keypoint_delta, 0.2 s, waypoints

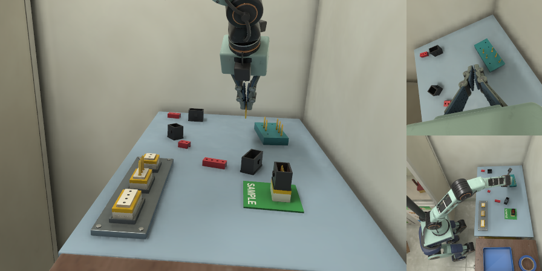R 114 191 844, 15 78 61, 97 -2 -23, 3. Base. Camera 301, 1 32 95, 100 -4 0

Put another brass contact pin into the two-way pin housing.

R462500460497502499488502502 B500500500
